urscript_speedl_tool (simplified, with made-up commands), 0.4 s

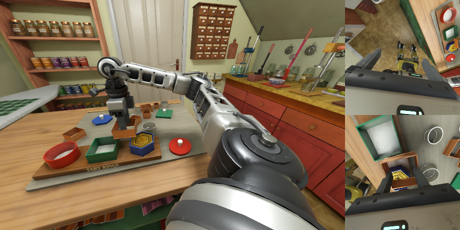R -182 257 370, 1 100 -2, -16 2 99, 55. L -367 -73 -70, 0 100 0, 51 0 86, 110. Base. Head -59 30. Camera 383, 0 49 87, 100 0 0

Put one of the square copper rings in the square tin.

right: speedl(in_tool([0.173, -0.081, 0.002, 0.00, 0.00, -0.10]), a=5)
right: rq_move(124)
left: speedl(in_tool([0.000, 0.000, 0.000, 0.00, 0.00, 0.00]), a=5)
left: rq_move(0)
set_base([0.000, 0.000, 0.000])
set_head([0.00, 0.00])
